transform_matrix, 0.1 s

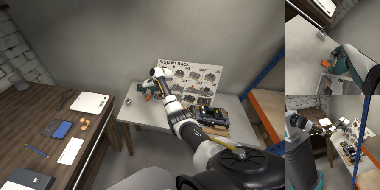R 602 -342 917, 5 -8 -100, 72 69 -2, 30, tips 15 25 124, 24 69 125, 7 69 126, -10 40 66, -21 39 60. Base. Head -26 46. Camera 67 -40 1537, 62 -30 -72, -44 -90 0
matrix: -0.689 0.723 0.049 0.602 0.719 0.690 -0.081 -0.342 -0.092 -0.020 -0.996 0.917; gripper: 0.030; thumb: 0.015 0.025 0.124; index: 0.024 0.069 0.125; middle: 0.007 0.069 0.126; ring: -0.010 0.040 0.066; little: -0.021 0.039 0.060
base: 0.000 0.000 0.000
head: -0.450 0.798

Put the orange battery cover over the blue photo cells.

matrix: -0.694 0.717 0.057 0.604 0.713 0.697 -0.083 -0.342 -0.099 -0.017 -0.995 0.915; thumb: 0.015 0.024 0.124; middle: 0.006 0.070 0.126; little: -0.021 0.040 0.060
